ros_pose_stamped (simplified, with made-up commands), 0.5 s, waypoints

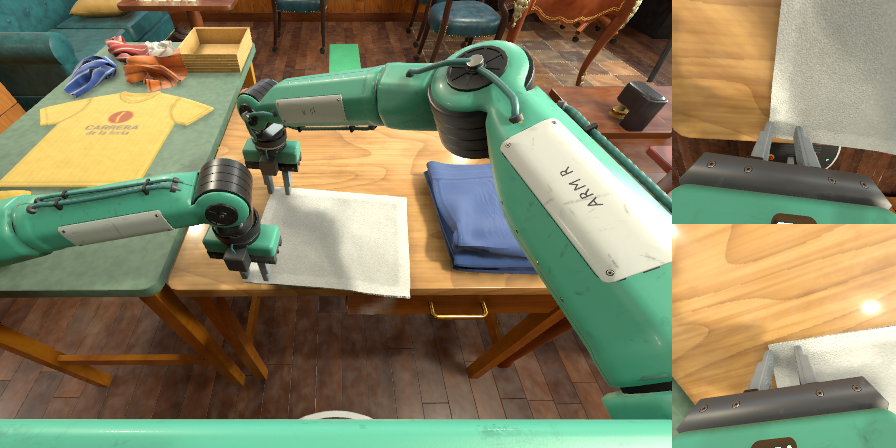R 657 134 796, 0 0 -100, -10 -99 0, 30. L 430 151 796, 1 0 -100, -11 -99 0, 30. Base. Head 0 50. Camera 132 2 1296, 64 0 -77, 0 -100 0
right_pose: {position: {x: 0.6565, y: 0.1336, z: 0.7961}, orientation: {x: 0.999, y: -0.052, z: 0.001, w: 0.001}}
right_gripper: {position: 0.0300}
left_pose: {position: {x: 0.4303, y: 0.1509, z: 0.7962}, orientation: {x: -0.999, y: 0.054, z: -0.003, w: 0.000}}
left_gripper: {position: 0.0299}
base: {forward: 0.0000, left: 0.0000, turn_left: 0.000}
head: {pan: 0.001, tilt: 0.873}

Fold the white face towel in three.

right_pose: {position: {x: 0.6565, y: 0.1316, z: 0.7921}, orientation: {x: 0.998, y: -0.057, z: -0.003, w: 0.004}}
right_gripper: {position: 0.0230}
left_pose: {position: {x: 0.4303, y: 0.1489, z: 0.7922}, orientation: {x: -0.999, y: 0.052, z: -0.003, w: 0.000}}
left_gripper: {position: 0.0216}
base: {forward: -0.0001, left: 0.0001, turn_left: 0.000}
